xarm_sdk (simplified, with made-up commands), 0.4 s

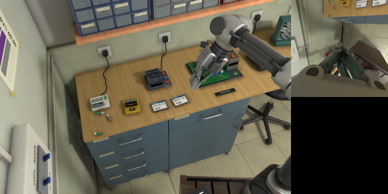R 554 205 1305, -13 48 -87, 8 -87 -49, 0. Camera -111 302 1984, 65 10 -75, 6 -100 -7
arm.set_servo_cartesian([554.3, 205.3, 1304.8, -150.4, 4.3, 7.4])
arm.set_gripper_position(0)

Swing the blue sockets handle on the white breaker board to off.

arm.set_servo_cartesian([494.7, 295.8, 1308.7, -136.5, 4.8, 11.3])
arm.set_gripper_position(10)
